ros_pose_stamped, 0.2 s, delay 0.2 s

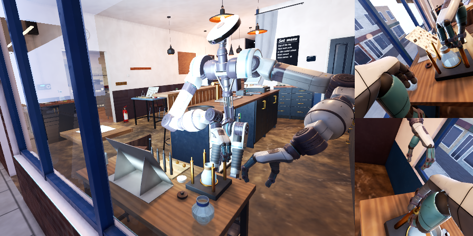R 435 212 880, 3 4 -100, 71 70 5, 5, tips 20 44 153, 34 71 154, 9 69 153. L 569 431 892, 13 -23 -96, -47 84 -26, 68, tips 21 -14 153, 34 -102 155, 9 -102 154. Base. Camera 1310 658 1338, -73 -65 -22, -65 76 -6
right_pose: {position: {x: 0.4348, y: 0.2120, z: 0.8800}, orientation: {x: 0.387, y: 0.922, z: 0.023, w: 0.008}}
right_gripper: {position: 0.0051}
right_thumb: {thumb_x: 0.0202, thumb_y: 0.0443, thumb_z: 0.1525}
right_index: {index_x: 0.0339, index_y: 0.0709, index_z: 0.1544}
right_middle: {middle_x: 0.0089, middle_y: 0.0687, middle_z: 0.1529}
left_pose: {position: {x: 0.5689, y: 0.4312, z: 0.8922}, orientation: {x: -0.251, y: 0.959, z: -0.129, w: 0.032}}
left_gripper: {position: 0.0677}
left_thumb: {thumb_x: 0.0213, thumb_y: -0.0140, thumb_z: 0.1532}
left_index: {index_x: 0.0336, index_y: -0.1020, index_z: 0.1546}
left_middle: {middle_x: 0.0087, middle_y: -0.1022, middle_z: 0.1545}
base: {forward: 0.0000, left: 0.0000, turn_left: 0.000}

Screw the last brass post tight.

right_pose: {position: {x: 0.4348, y: 0.2135, z: 0.8783}, orientation: {x: 0.386, y: 0.922, z: 0.022, w: 0.010}}
right_gripper: {position: 0.0072}
right_thumb: {thumb_x: 0.0202, thumb_y: 0.0431, thumb_z: 0.1526}
right_index: {index_x: 0.0340, index_y: 0.0719, index_z: 0.1544}
right_middle: {middle_x: 0.0089, middle_y: 0.0698, middle_z: 0.1530}
left_pose: {position: {x: 0.5688, y: 0.4318, z: 0.8919}, orientation: {x: -0.251, y: 0.959, z: -0.129, w: 0.032}}
left_gripper: {position: 0.0679}
left_thumb: {thumb_x: 0.0213, thumb_y: -0.0141, thumb_z: 0.1533}
left_index: {index_x: 0.0336, index_y: -0.1022, index_z: 0.1546}
base: {forward: -0.0002, left: 0.0001, turn_left: 0.000}
